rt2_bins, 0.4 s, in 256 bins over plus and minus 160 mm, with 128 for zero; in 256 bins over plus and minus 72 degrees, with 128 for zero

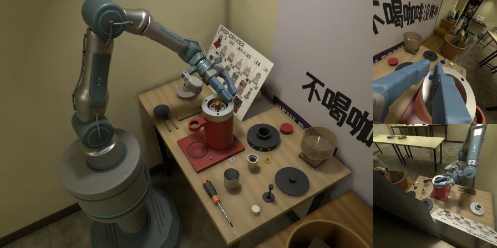R 556 -78 251, 34 -83 -45, -91 -41 6, 13. Base. Camera 206 -814 980, 15 67 -73, 94 -32 -10

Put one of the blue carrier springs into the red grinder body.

0 126 146 148 128 128 132 220 128 128 128
